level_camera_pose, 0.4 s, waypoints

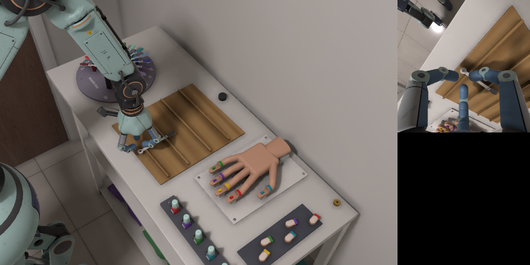R -166 980 767, 1 100 0, 69 -1 73, 22, tips 0 -19 133, 16 10 133, -16 9 133. Base. Camera 1829, 0 77 64, 100 0 0
R458745442501600500569499573022t500500500i500500500m500500500 B500500500

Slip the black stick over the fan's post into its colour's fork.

R459754442501600500567500574022t500501500
